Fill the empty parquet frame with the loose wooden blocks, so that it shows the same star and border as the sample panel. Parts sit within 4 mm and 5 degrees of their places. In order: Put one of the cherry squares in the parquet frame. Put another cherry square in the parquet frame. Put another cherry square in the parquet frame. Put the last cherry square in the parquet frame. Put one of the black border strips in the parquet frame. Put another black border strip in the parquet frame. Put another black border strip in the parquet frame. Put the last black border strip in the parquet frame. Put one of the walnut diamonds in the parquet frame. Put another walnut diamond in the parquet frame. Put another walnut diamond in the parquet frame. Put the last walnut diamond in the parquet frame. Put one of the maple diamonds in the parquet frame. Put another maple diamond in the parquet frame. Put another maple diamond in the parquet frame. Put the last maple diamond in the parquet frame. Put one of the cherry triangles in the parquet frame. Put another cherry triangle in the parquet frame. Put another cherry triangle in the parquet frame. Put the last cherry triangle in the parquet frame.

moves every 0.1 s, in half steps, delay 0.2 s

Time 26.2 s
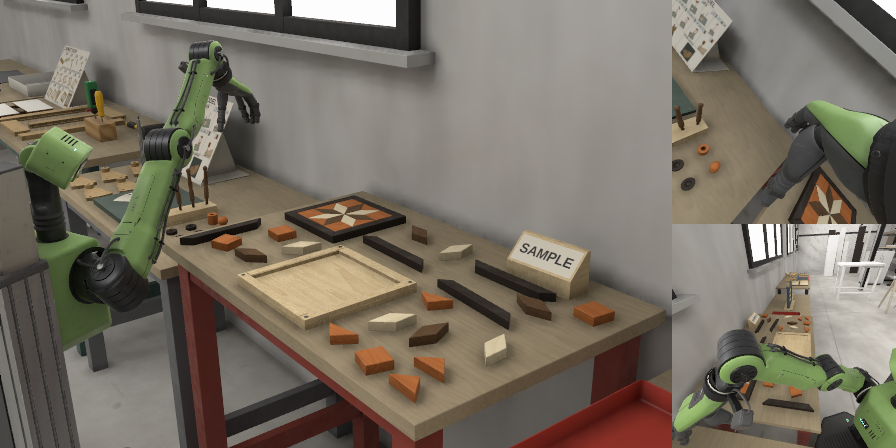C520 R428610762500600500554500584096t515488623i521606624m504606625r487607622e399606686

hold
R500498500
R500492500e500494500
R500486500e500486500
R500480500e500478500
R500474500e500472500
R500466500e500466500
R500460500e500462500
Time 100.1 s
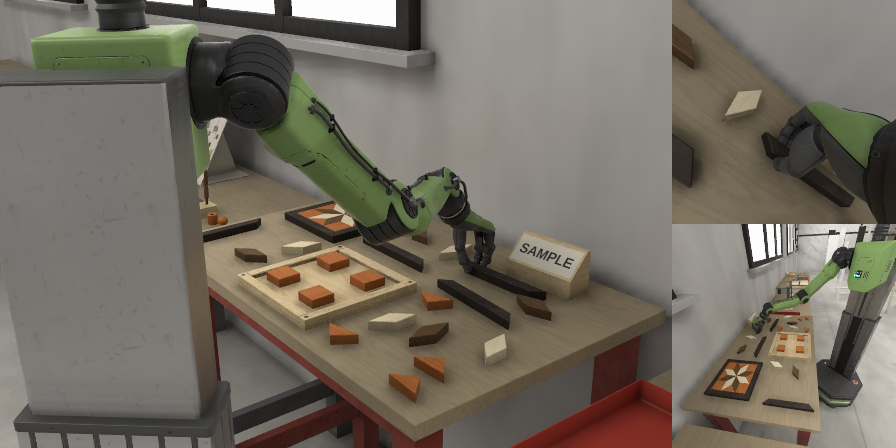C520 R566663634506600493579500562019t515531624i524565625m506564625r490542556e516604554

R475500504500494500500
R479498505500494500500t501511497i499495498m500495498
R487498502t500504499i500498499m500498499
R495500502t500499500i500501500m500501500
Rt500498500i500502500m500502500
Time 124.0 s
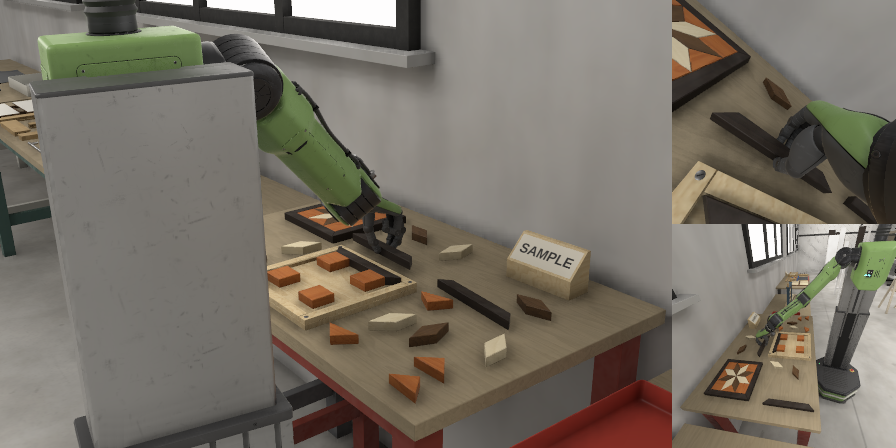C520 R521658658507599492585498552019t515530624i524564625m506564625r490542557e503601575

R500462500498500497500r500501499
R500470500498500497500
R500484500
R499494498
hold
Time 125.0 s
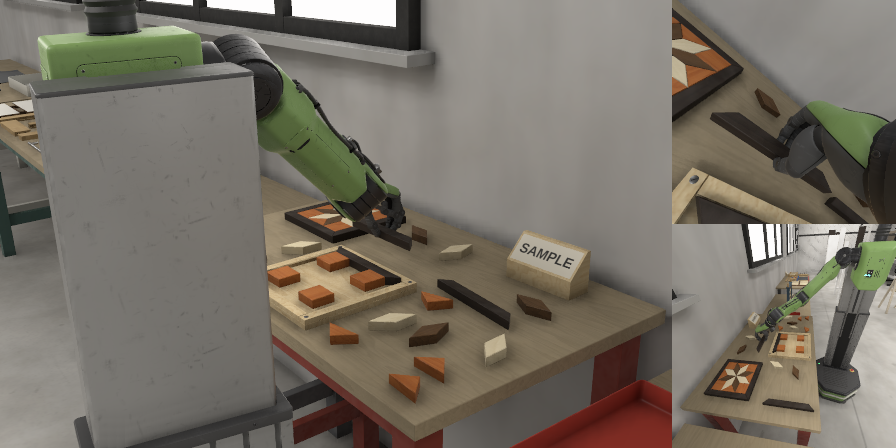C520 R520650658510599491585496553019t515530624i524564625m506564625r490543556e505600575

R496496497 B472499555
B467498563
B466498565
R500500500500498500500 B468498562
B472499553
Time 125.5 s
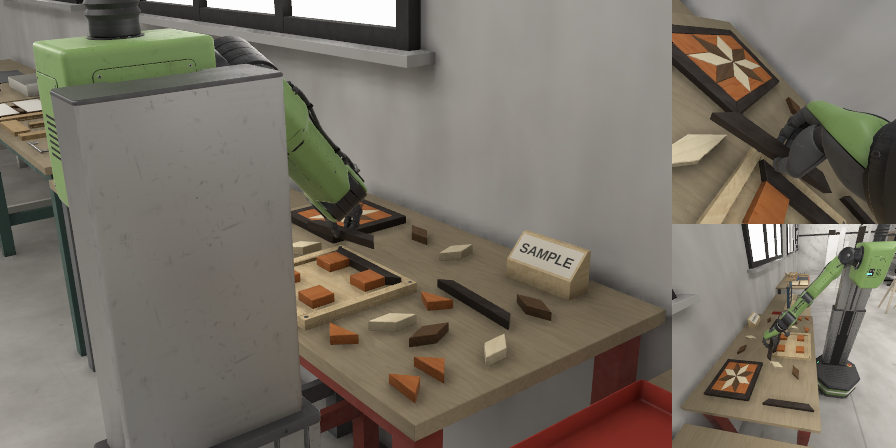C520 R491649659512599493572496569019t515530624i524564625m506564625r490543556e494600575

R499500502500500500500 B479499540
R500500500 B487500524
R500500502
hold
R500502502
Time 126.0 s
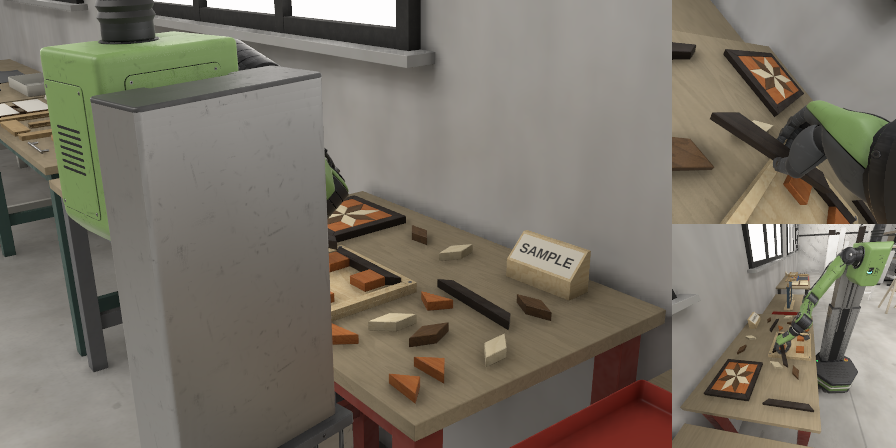C520 R475649657513599495562496578019t515530624i524564625m506564625r490543556e488600573

hold
hold
hold
R500494500
R500482500e500482500
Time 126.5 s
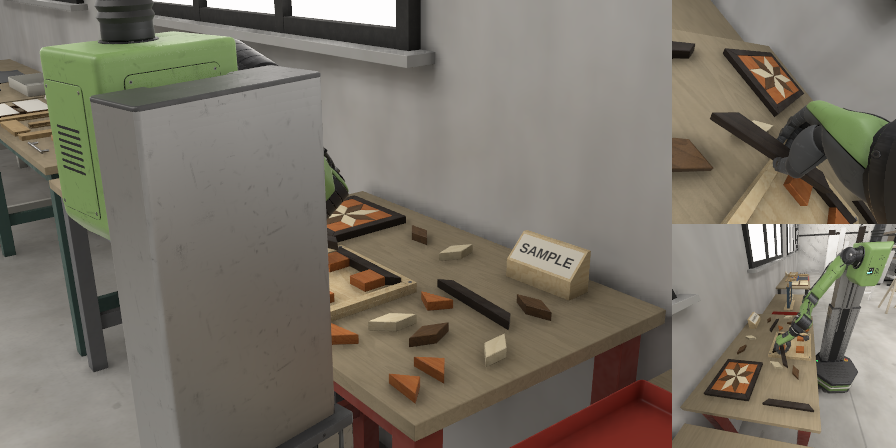C520 R475650657513599495562496578019t515530624i524564625m506564625r490543556e488600573

R500466500e500464500
R500452498e500454500
R499444496e502454502
R500442498e502454502
R500450500e500454502
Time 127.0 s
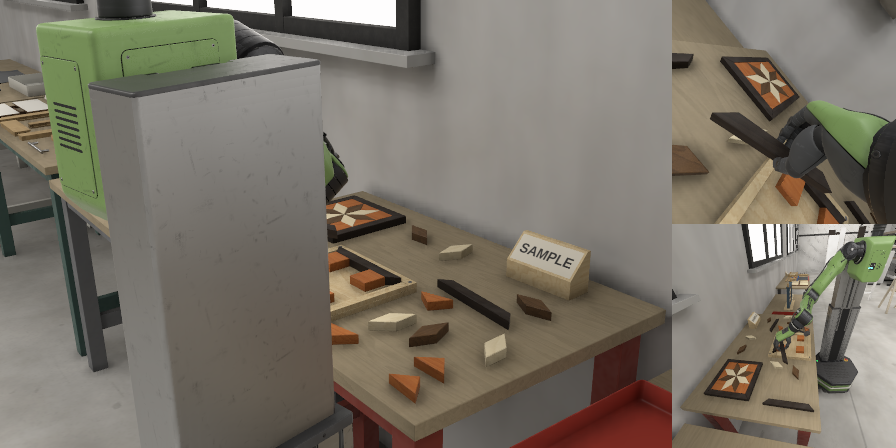C520 R475640657513599495562496578019t515530624i524564625m506564625r490543556e488591573

R500454500e500456500
R500452500e500456500
R502452500e500456500
R502454500e500456500
R500460498e500458500
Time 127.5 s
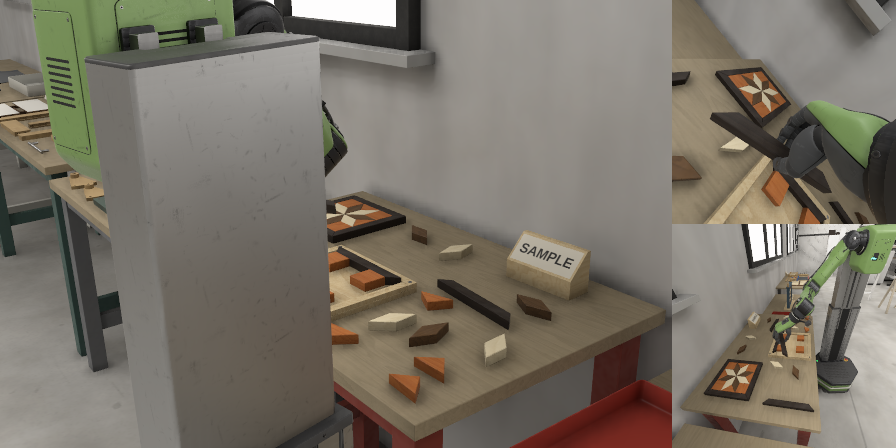C520 R475627657513599495562496578019t515530624i524564625m506564625r490543556e488578574

R500472498e498464498
R500486498
hold
R500500500
hold
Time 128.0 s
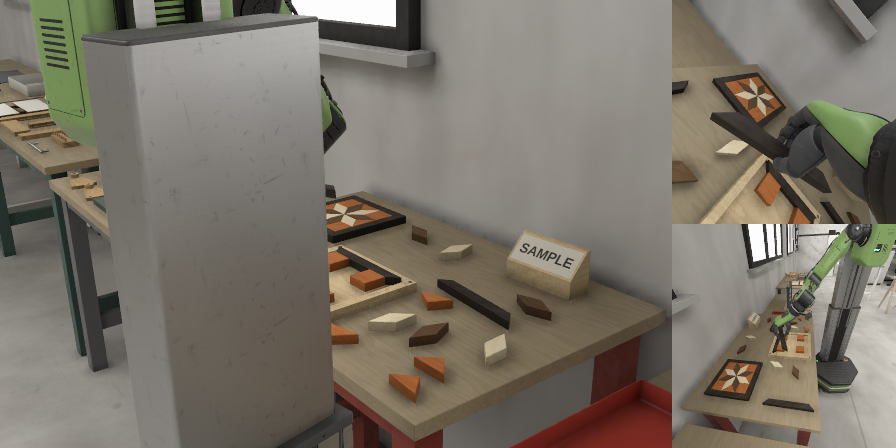C520 R475621657513599495562496578019t515530624i524564625m506564625r490543556e488571573

hold
R502508491502494498500
R507518482504488497500
R514532469507478494500
R520542459509470494500
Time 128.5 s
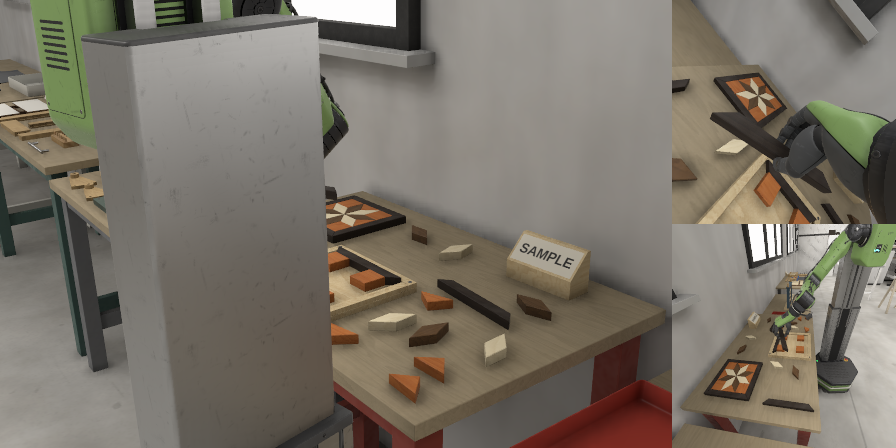C520 R476623655514599497559494581019t515530624i524564625m506564625r490543556e491572571

R525546452507466494500
R525542452507466494500
R523538451505464497500
R520536447504464497500
R520534445500464498500
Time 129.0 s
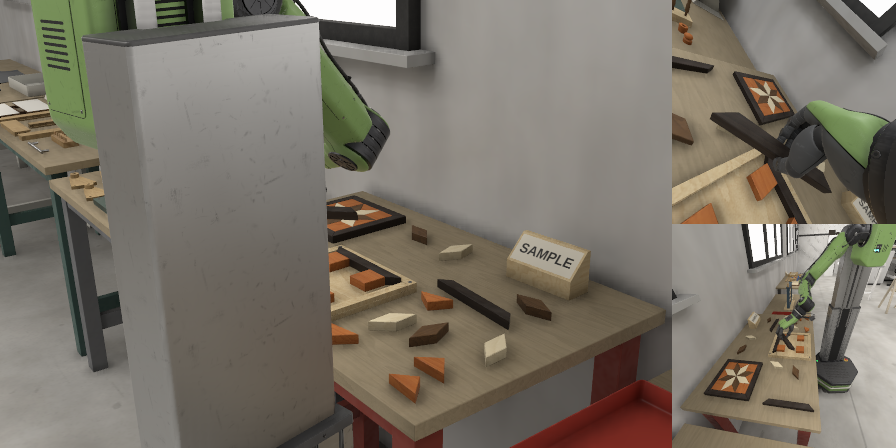C520 R483634644519598509531485594019t515530624i524564625m506564625r490543556e510572558

R520530445498464500500
R523528444496464501500
R525524444494464501500
R525522444493464504500
R527518443491464504500
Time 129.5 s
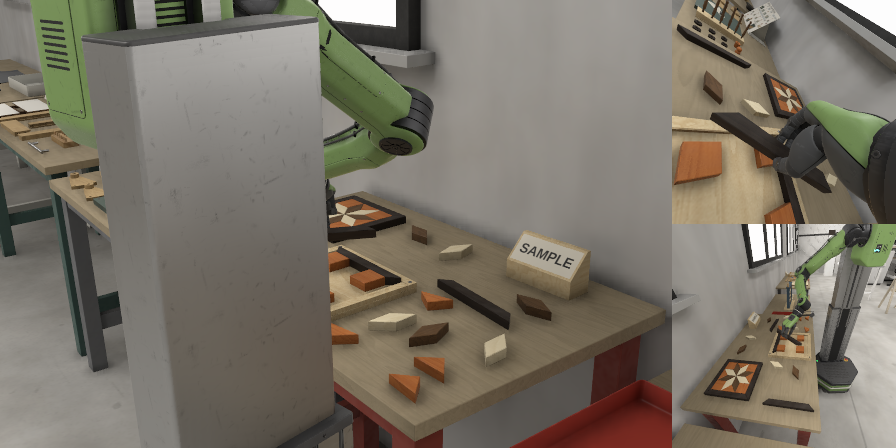C520 R489641630515598513498487599019t515530624i524564625m506564625r490543556e526562550

R527516443488466502500
R527514442486466503500
R527514440484466503500
R529514439484468503500
R531518441484468501500
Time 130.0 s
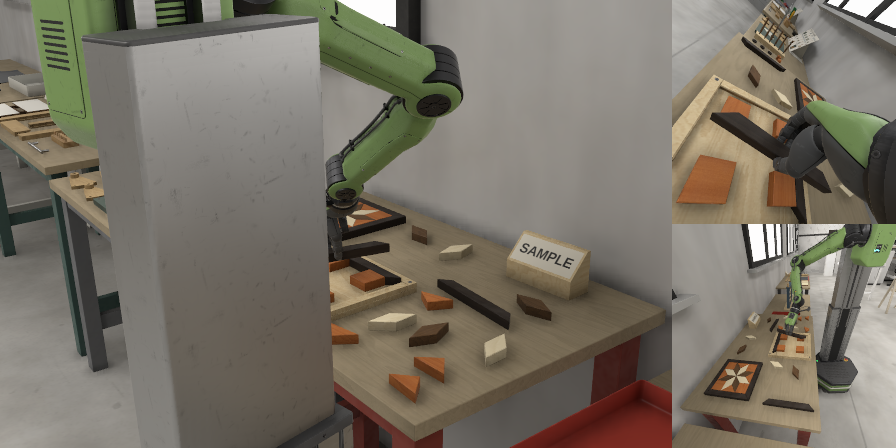C520 R496646614509599506466497594019t515530624i524564625m506564625r490543556e536547550

R531522443488468500500
R523524454494476499500
R516520470500484500500
R509510486
R501502496500498500500
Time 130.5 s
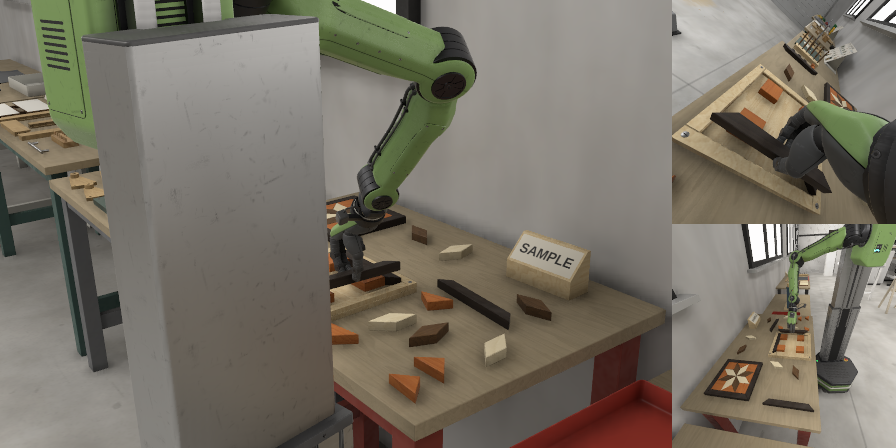C520 R503652601508600500444505583019t515530624i524564625m506564625r490543556e539544547

hold
hold
hold
R500504498
R498508498502502500500
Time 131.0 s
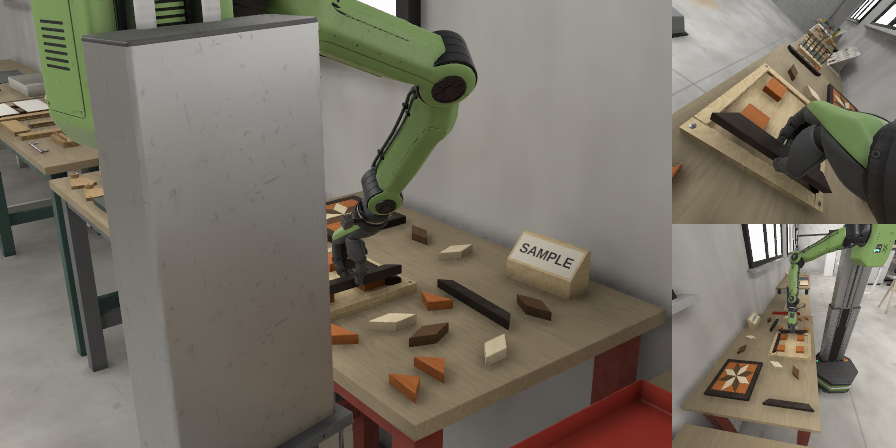C520 R503653601508600500443505582019t515530624i524564625m506564625r490543556e539544547

R498510498504502499500
R498510500504500501500
R500512498
R498512498504500501500
R498510500
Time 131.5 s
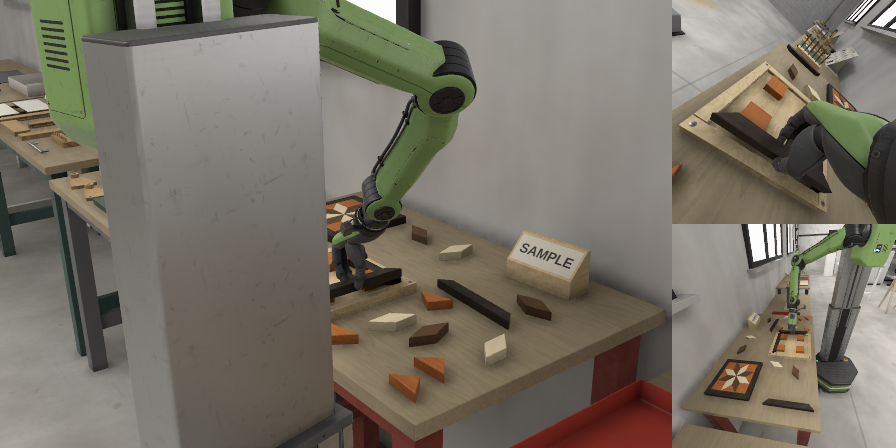C520 R503655601508600503444502583019t515530624i524564625m506564625r490543556e538548543

R500510500
R500510498502500500500
R500510500502500500500
R500508500502500500500
hold
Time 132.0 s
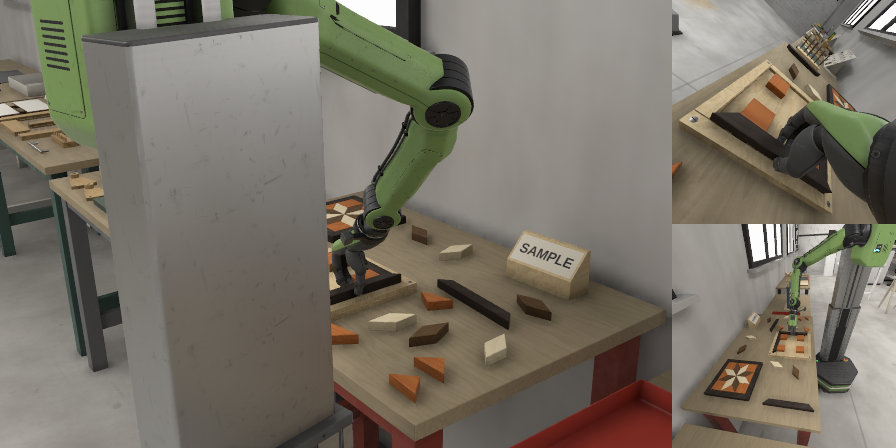C520 R503658601508600505444500583019t515530624i524564625m506564625r490543556e537553540

hold
hold
Rt502513496i500494498m499493497
Rt501506498i500497499m500497499
Rt500499500i500501500m500501500
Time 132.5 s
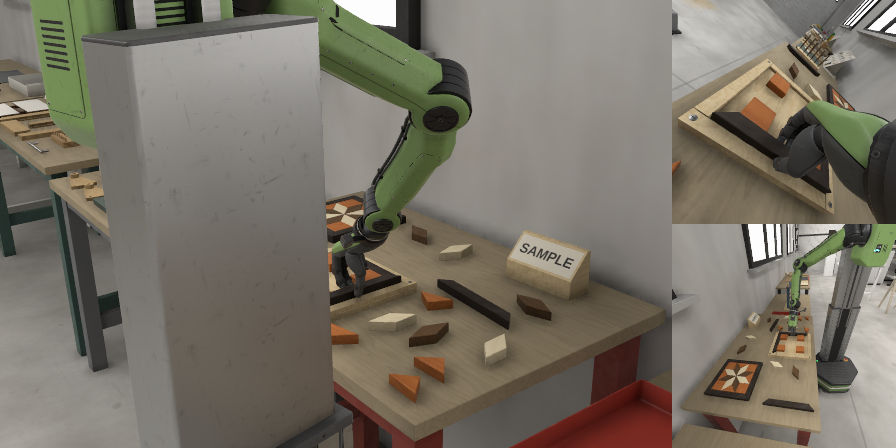C520 R503659601508600505444500583019t515531624i524564625m506564625r490543556e537553540

Rt500498500i499502500m500502500
Rt500497500i499503500m500503500
Rt500496500i500503500m500503500
Rt500495500i500504500m500504500r500499503
Rt500496500m500502500r500498506
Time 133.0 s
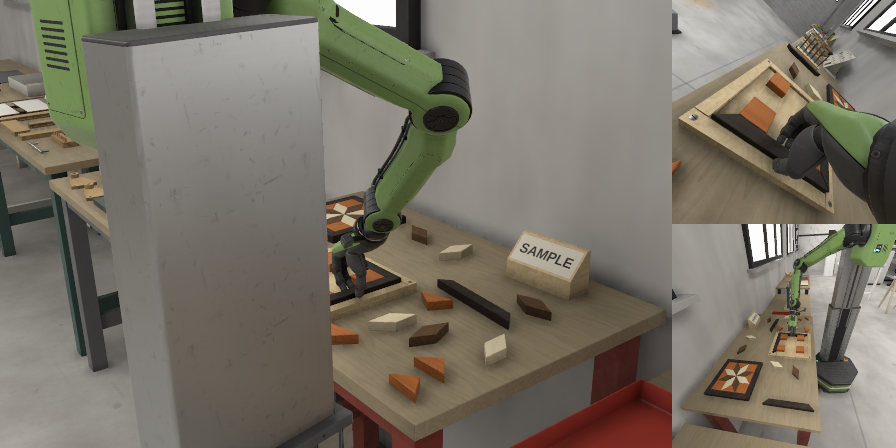C520 R503659600508600505444500583026t515527624i524568625m506568625r490543556e537553540

Rr500497507
Rr500499506
Rr500499504
Rm500501500r500500503
hold
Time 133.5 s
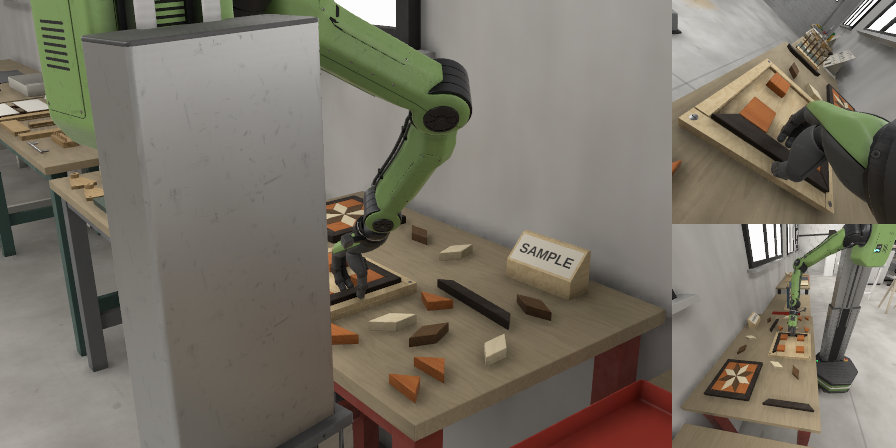C520 R503659600508600505444500583032t515524624i524571625m506570625r490540564e537553540

hold
R500490500498500500500
R500476502494500499500
R507464507491506498500
R519458514487512498500t500497500i500502500m500502500
R534464518485520497500
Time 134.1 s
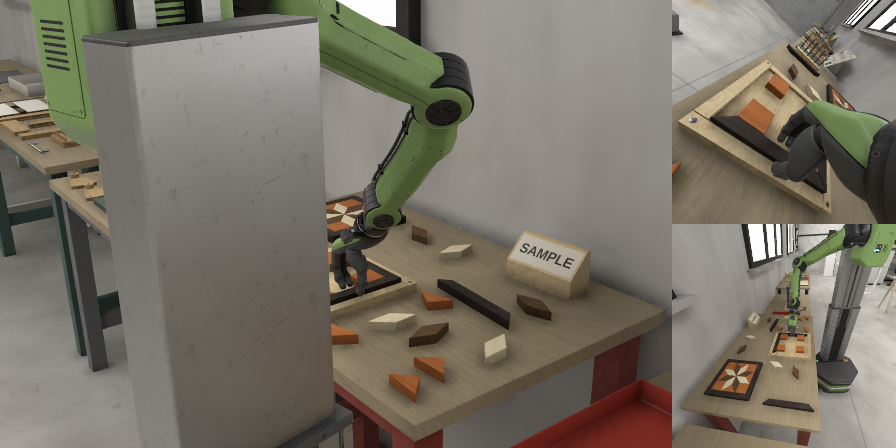C520 R503655601508600503444502583032t515524624i524571625m506571625r490540566e538547544

R548474515485528497500
R563484510487532496500
R575492505491534496500
R580496502493536495500
R586498499495538495500
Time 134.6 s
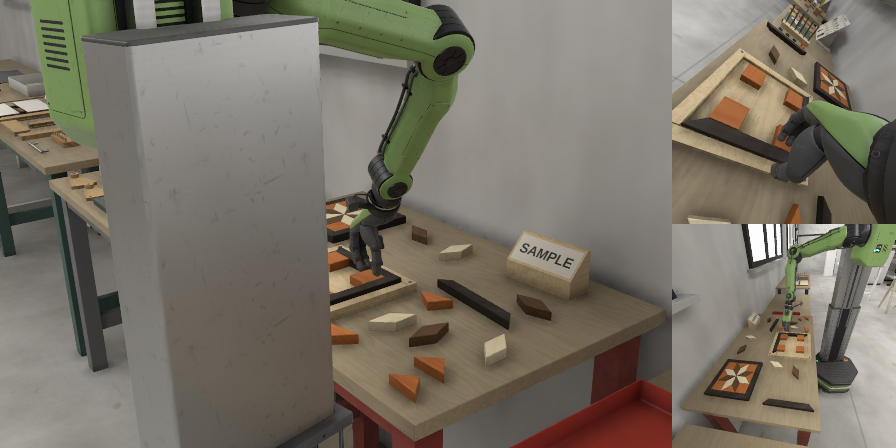C520 R516648604510599488465514593037t515521624i524573625m506573625r490540566e538533556

R587500495499536494500
R586502491499536496500
R584500489502536498500
R581500488504536497500
R578500484506536499500
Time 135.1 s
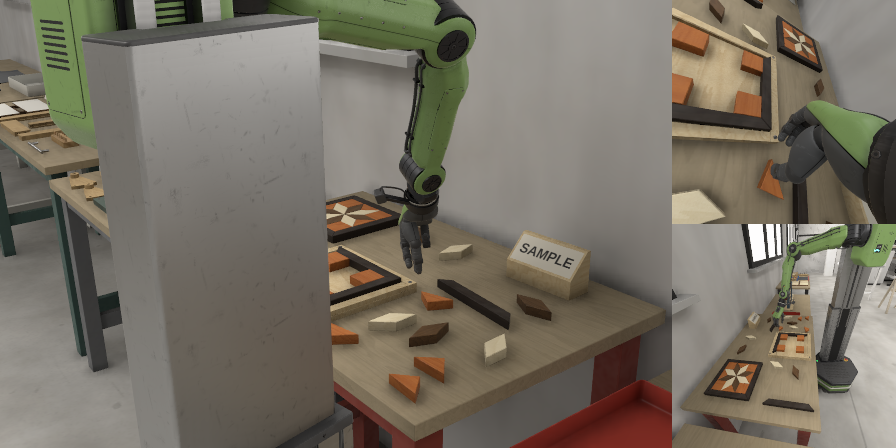C520 R538648603508598482499518598037t515521624i524573625m506573625r490540566e539531555

R576502481506536499500
R573502475506536499500
R574502471506536499500
R575500467506536499500
R574500465508536500500
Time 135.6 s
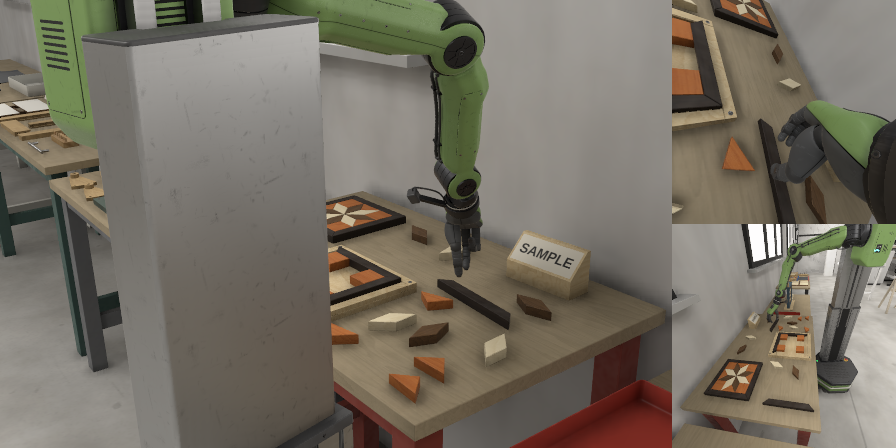C520 R559649598503599485532513594037t515521624i524573625m506573625r490540566e542534548

R574498461508536500500
R571496459508536498500
R571494457508536498500
R569494456510536498500
R564494454510534498500
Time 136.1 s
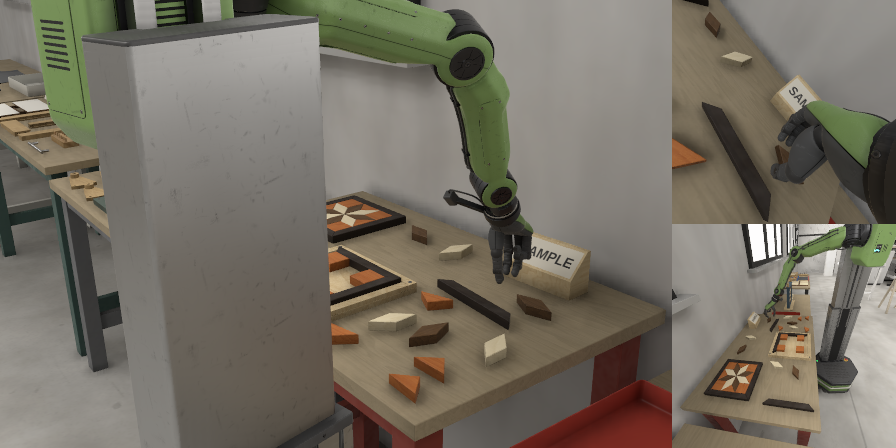C520 R579648589499600492562507578037t515521624i524573625m506573625r490540566e544537540

R561496449510534500500
R553500440510536500500
R545504432508536500500
R531512422507534503500
R517522415507532503500
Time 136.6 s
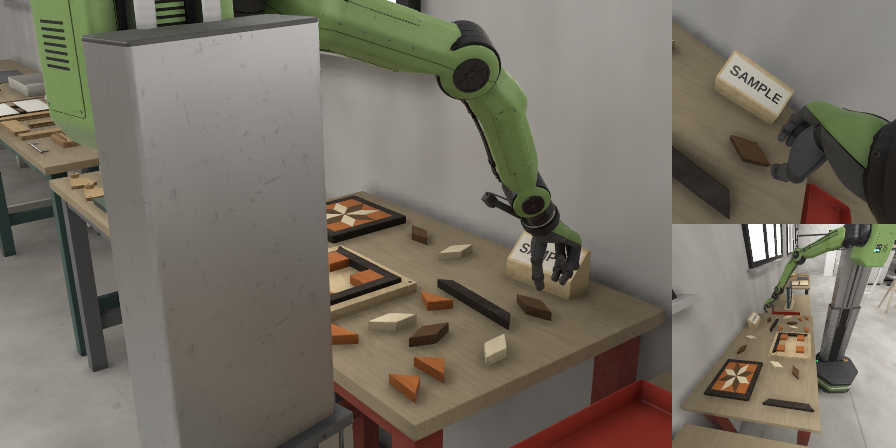C520 R596648575497600502584501554037t515521624i524573625m506573625r490540566e545540532

R505524425505526503500
R497518445502518502500
R496510468500510500500
hold
hold
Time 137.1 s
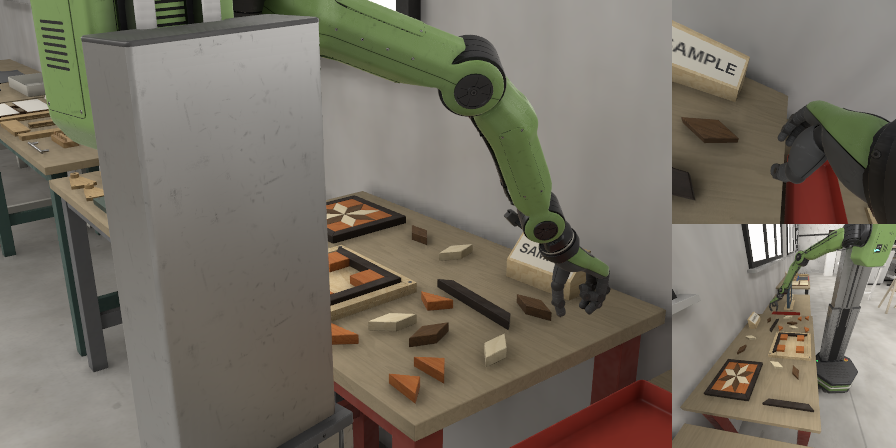C520 R599653557496600507595502533037t515521624i524573625m506573625r490540566e545544523

hold
hold
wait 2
R498498498
hold
hold
